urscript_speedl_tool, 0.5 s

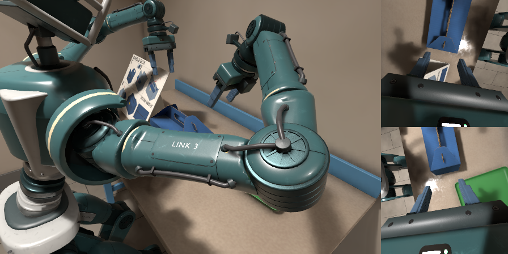R 92 235 570, -29 86 42, 81 0 58, 59. L -96 232 833, 15 97 -21, -81 0 -58, 60. Base. Camera 536, 1 49 87, 100 -3 0

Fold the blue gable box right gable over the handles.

halt
